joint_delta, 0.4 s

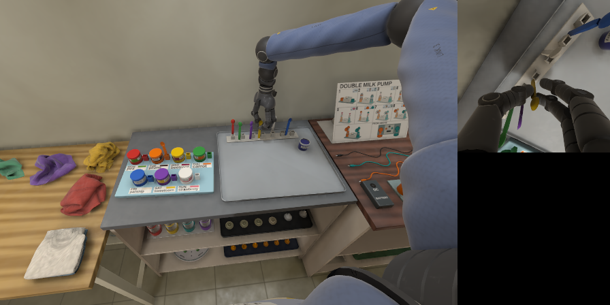R joints 106 39 -127 82 -68 19 -75, 856 -392 94, -8 2 -100, -90 -44 6, 4, tips 0 -11 175, 15 20 178, -15 10 175. Torso joints 765. Base. Head -15 46. Camera 136 -28 721, 67 -18 -72, -26 -97 0

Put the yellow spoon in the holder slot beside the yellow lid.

R510501503503490504499497t500504499i500500500m500497499 B500500500
